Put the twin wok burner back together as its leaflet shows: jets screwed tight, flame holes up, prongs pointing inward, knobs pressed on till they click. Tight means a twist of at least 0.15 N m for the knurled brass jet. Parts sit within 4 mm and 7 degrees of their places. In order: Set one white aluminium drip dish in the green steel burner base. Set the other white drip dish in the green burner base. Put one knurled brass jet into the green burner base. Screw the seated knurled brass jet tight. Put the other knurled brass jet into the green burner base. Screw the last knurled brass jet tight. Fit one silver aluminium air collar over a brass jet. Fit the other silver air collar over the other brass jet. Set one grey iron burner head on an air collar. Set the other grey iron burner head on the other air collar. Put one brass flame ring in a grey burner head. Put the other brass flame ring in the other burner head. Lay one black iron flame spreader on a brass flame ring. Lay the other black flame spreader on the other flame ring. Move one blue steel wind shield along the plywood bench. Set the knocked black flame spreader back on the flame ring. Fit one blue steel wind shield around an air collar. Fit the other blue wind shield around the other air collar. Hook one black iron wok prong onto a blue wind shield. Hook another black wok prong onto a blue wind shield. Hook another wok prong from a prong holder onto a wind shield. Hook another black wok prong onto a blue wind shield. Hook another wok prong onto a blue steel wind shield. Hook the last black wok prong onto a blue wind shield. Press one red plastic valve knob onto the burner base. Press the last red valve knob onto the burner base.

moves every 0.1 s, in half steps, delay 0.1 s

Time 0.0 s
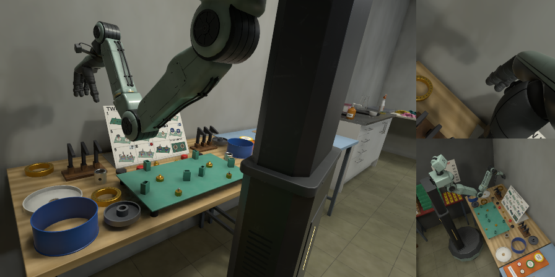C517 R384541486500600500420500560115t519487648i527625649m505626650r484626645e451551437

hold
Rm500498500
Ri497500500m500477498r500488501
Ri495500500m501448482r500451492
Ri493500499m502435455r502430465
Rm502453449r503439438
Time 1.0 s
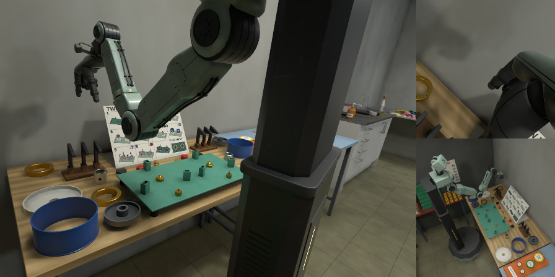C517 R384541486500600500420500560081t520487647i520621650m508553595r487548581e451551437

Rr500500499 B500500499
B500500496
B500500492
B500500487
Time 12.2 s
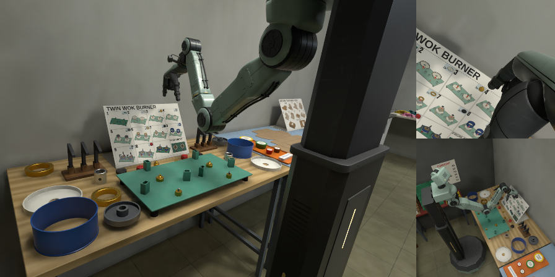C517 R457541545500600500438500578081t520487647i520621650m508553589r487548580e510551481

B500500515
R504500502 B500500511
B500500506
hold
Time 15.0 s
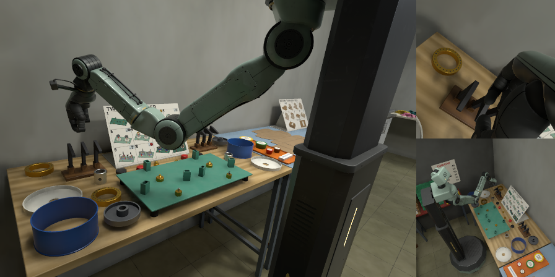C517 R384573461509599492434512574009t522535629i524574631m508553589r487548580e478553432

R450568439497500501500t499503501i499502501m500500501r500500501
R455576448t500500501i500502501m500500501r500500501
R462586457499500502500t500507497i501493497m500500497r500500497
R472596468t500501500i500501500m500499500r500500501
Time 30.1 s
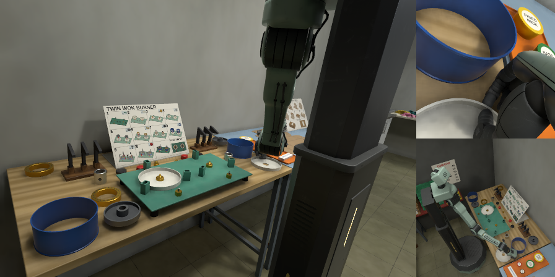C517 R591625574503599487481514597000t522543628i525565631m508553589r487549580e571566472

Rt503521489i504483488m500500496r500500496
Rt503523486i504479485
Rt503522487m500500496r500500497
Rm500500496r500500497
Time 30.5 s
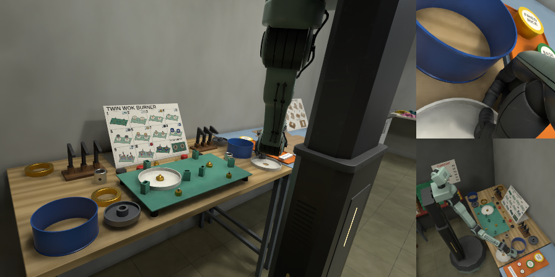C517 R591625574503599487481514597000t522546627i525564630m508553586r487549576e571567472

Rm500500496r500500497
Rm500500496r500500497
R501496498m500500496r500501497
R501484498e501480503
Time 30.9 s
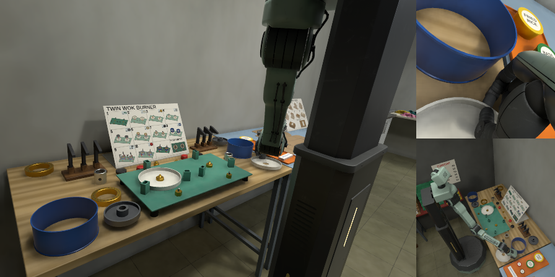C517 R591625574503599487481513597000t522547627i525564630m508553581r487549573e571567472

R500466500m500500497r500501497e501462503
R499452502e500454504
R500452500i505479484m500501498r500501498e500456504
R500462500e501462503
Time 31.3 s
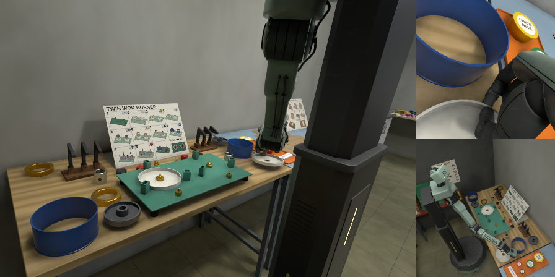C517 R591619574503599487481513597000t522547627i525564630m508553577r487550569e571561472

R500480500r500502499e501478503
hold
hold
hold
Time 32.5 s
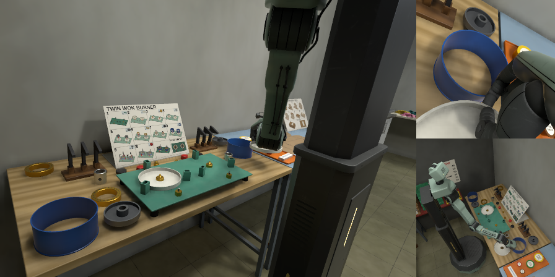C517 R578599566506599488465514593000t522547627i525564630m508554576r487552568e565560467

R407486442496466500500
R405492442496466500500
R405494442495466502500
R404496441495466502500
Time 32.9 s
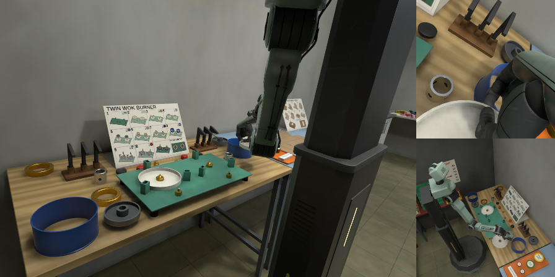C517 R557596554509599490443514581000t522547627i525564630m508554576r487552568e558565459

R405496442497466501500
R405496442497464501500
R405496442497464501500
R404496441497466501500
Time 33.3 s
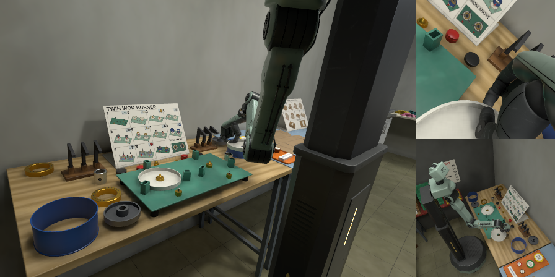C517 R537595541511599492424514563000t522547627i525564630m508554576r487552568e552568452

R405498442497466501500
R406498440497466501500
R406500440497466501500
R405504442498466499500
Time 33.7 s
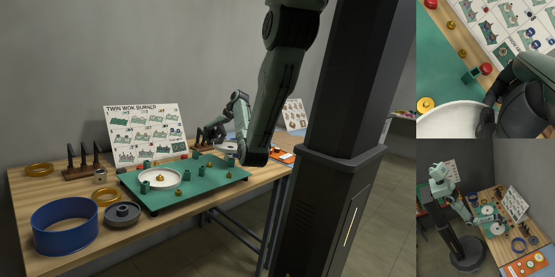C517 R516595528513599495410514541000t522547627i525564630m508554576r487552568e547570446

R409510443498468499500
R425520452497474501500
R445526465497480501500
R471518481497488501500
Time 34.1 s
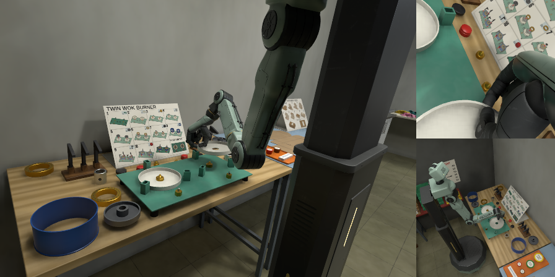C517 R497597517514599497403514519000t522548627i525564630m508554576r487552568e543571442

hold
R499498497500500500500
hold
R499502497
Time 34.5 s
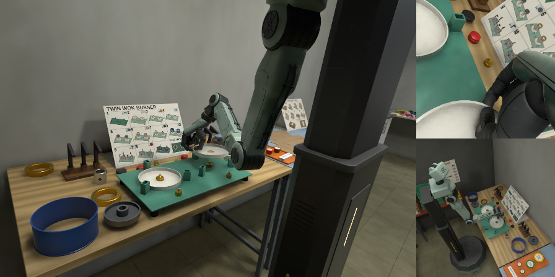C517 R493600514513599497402514514000t522547627i525564630m508554576r487552568e542571441

R500516491501500498500
R501532483
R502542486
R501544494
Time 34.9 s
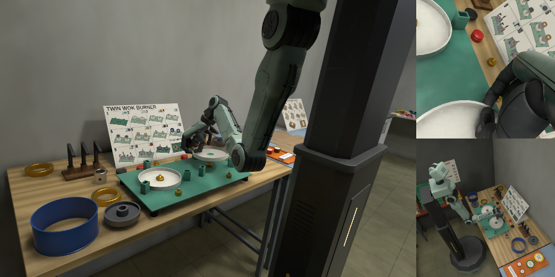C517 R493604512513599498402514514000t522547627i525564630m508554576r487552568e543572438

R500536500
R500524500
R500514500
R500510500
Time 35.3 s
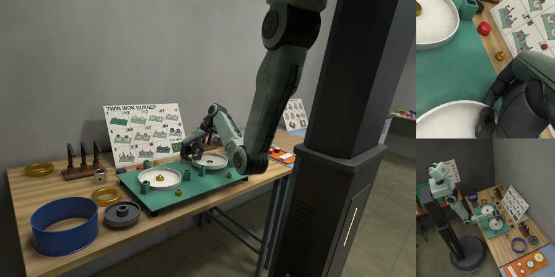C517 R493612512513599498402514514000t522547627i525564630m508554576r487552568e544572435

R500504500
R501502498
R500506500
R500510500
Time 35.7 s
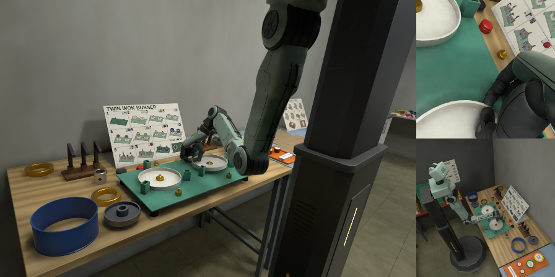C517 R493614512513599498402514514000t522547627i525564630m508554576r487552568e544573435

R500508500t505520488
R501504498
hold
hold
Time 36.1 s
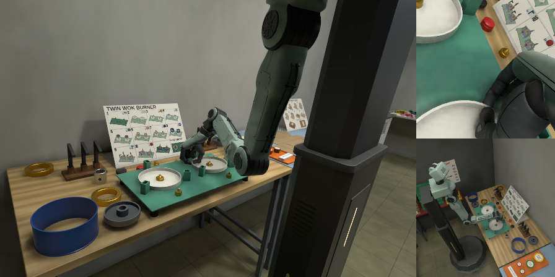C517 R494616512513599498402514514000t522547627i525564630m508554576r487552568e544573434

hold
R500500500t502511495i502488493
Rt500501500i500499500
Rt500499500i499500500
Ri498501499
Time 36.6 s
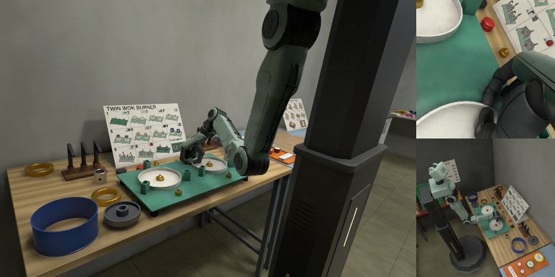C517 R494616512513599498402514514000t522547628i528564631m508554576r487552568e544573434

Rt500500499i499501499
R499502502500500500500t500499499i499501500
Rt500495500i499505500m500500501r500500501
R500500500t500491501i498510500m500499506r500498505
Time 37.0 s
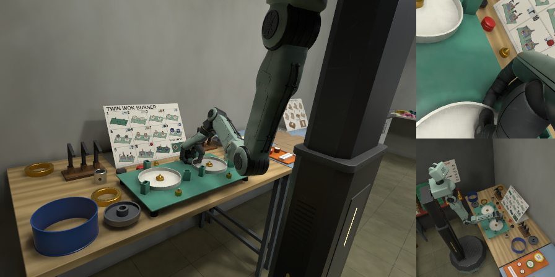C517 R494616512514599498402514514000t522545627i525566630m508554576r487552568e544573434

Ri498511500m500498509r500499506
Rt501497501i499509501m500498509r500499506
Rt501501500i499506501m500500507r500499506
Rt500502500r500498505
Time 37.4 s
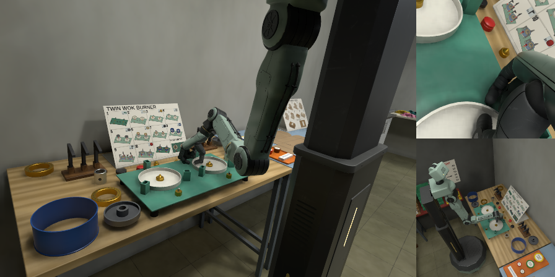C517 R494616512514599498402514514008t522537628i524576629m508552585r487551574e544573434

Ri499502501m500501503r500498504
hold
Ri499500502
Rr500500501
Ri499499502
Ri500499501
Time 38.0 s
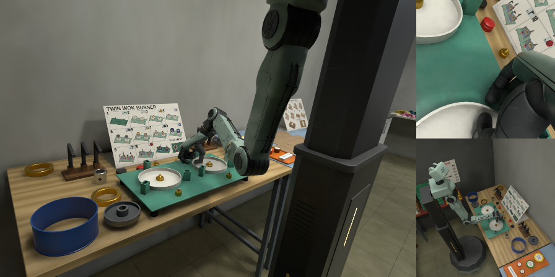C517 R493616512513599498402514514007t522539628i523577631m508553589r487548580e544573434

Ri500498501
hold
R503492499
R503470499i500499500
R500452500
R500448500i500499499
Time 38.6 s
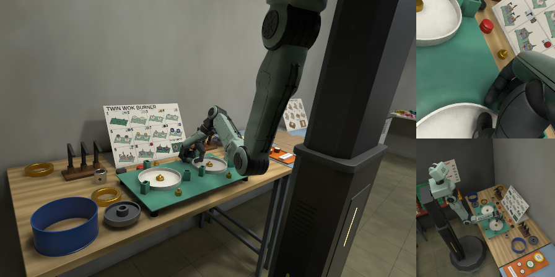C517 R494613512514599498402514514006t522539628i523575632m508553589r487548580e544573435

R500460500
hold
hold
hold
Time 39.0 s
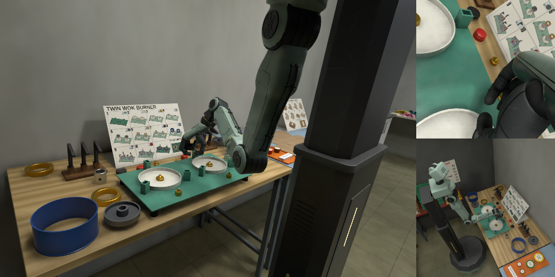C517 R494604512514599498402514515006t522539628i524574631m508553589r487548580e543572437

hold
Rt500499502i500502502m500500501
Rt501491510i498512512m499501511
Rt500474519i501530519m498514538
Rt501462518i505543515m499545555
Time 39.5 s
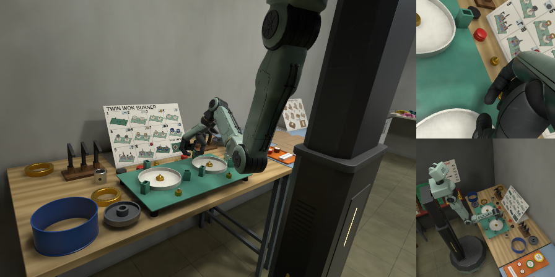C517 R494605512514599498402514514009t522537632i523578635m508553592r487548580e543572437

Rt499462510i507533507m501568546
Rt498474501i507520499m502551522
Rt497486498i504508499m501529503
Rm500513499
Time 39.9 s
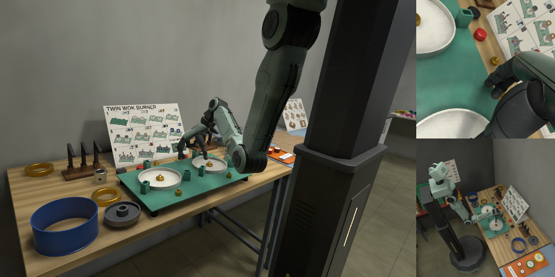C517 R494605512514599498402514514105t522493649i529621650m508613650r487548580e543572437

Rt499497499m500509500
R495496502500498500500t500503501i500495501m500494500
R486490512501490503500t500507501i500492500m500487500
R476484520500482504500t500511501i500490500
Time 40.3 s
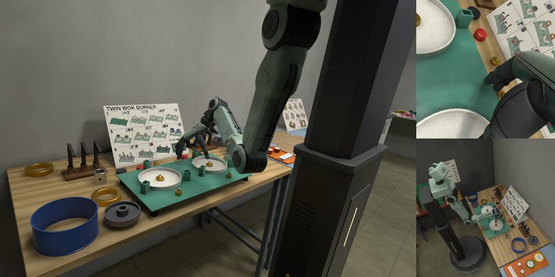C517 R493604512514599498402514514115t520488648i531623650m508624650r487548580e543572438

R466478529499476506500t500511500i500492499m500491500
R460474533500472509500t500510499i500493499m500492500
R459474535500470509500t500510500i500492500m500490500
R459476535499468508500t500511500i500490500m500489500
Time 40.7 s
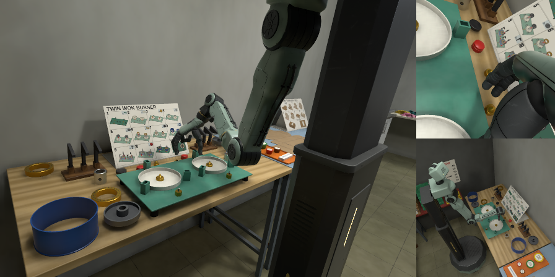C517 R486600518509600500400509496089t520501649i531611650m508608650r487548580e539569448

R457482534499468508500t500511500i500490500m500489500
R459496535499472508500t500511500i500489500m500489500
R462524532499474508500t500510500i500489500m500489500
R472546525499480506500t500510500i500489500m500490500
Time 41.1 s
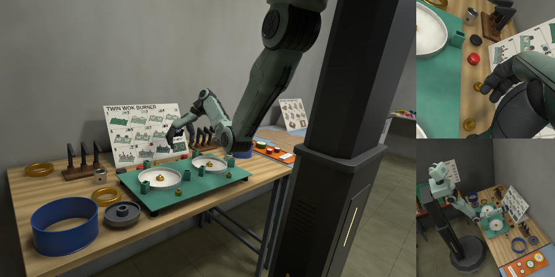C517 R476597525503600501404503473063t520514649i531598650m508595650r487548580e533562462

R486554512501490503500t500509500i500494500m500495500
R497546501t500503500i500495500m500497500
R501524498t500502500i500496500
Rt500499500i500499500
